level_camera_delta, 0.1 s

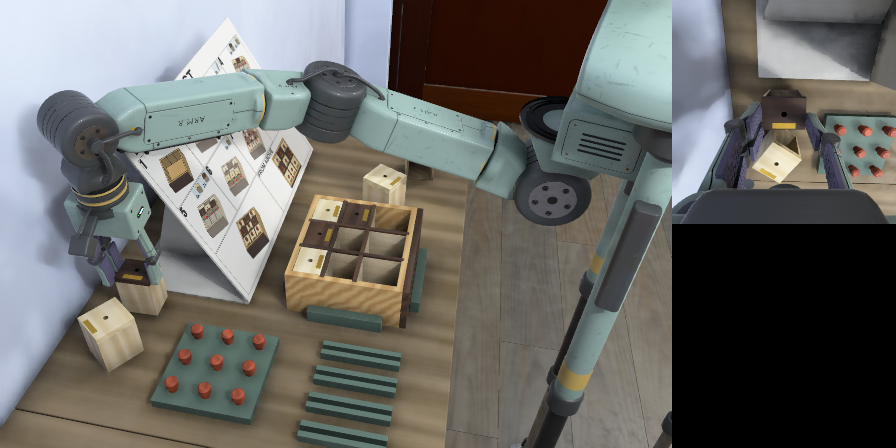R -284 628 634, 2 100 10, 98 0 -18, 51. Base. Camera 720, 0 65 76, 100 0 0

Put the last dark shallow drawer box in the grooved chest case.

R501477500500500500490 B500500500
